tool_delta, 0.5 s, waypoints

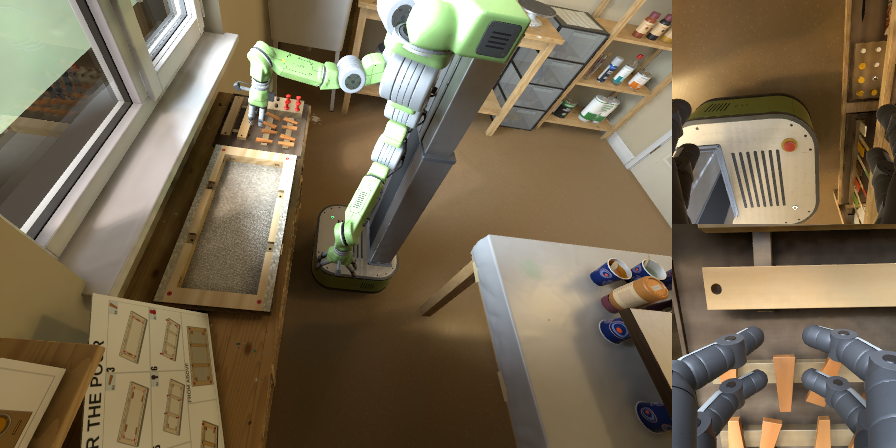R -198 787 1005, -13 99 0, 4 0 100, 26, tips 18 -21 146, 18 21 146, -18 21 146, -18 -21 146. L 152 1063 524, 0 100 0, -99 0 16, 126, tips 18 74 147, 18 -74 147, -18 -74 147, -18 74 147. Base. Camera 1636, 12 82 56, 99 -14 0

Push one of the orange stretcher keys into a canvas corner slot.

R495500538500500500501i500500500m500500500r500500500 L500500500
